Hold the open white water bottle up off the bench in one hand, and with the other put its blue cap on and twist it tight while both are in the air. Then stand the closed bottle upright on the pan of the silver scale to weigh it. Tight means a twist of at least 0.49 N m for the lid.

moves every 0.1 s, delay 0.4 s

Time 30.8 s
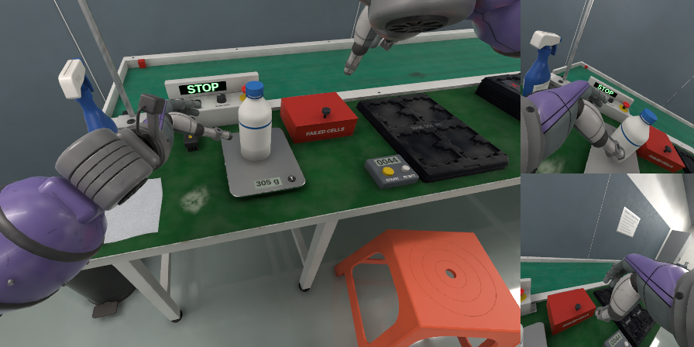C546 R539536353497587550558461572050t515514624i524579625m506579625r490540566e598504289 L474564348569545557562504422093t515507624i521399625m504399625r487399621e406575255

hold
L500500500
hold
hold
hold
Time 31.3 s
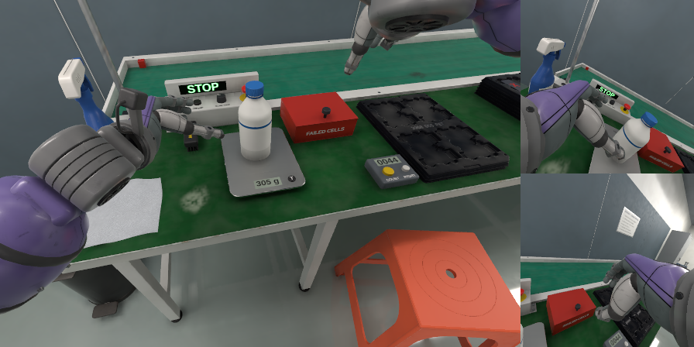C546 R539536353497587550558461572050t515514624i524579625m506579625r490540566e598504289 L472562347569545557562504422093t515507624i521399625m504399625r487399621e404574254

hold
hold
hold
hold
hold
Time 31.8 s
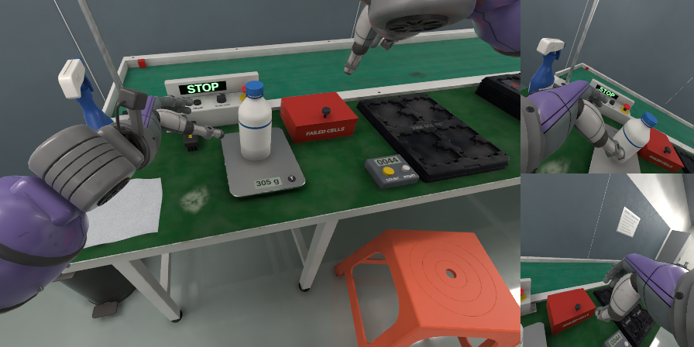C546 R539536353497587550558461572050t515514624i524579625m506579625r490540566e598504289 L472563347569545557562504422093t515507624i521399625m504399625r487399621e404574254

done
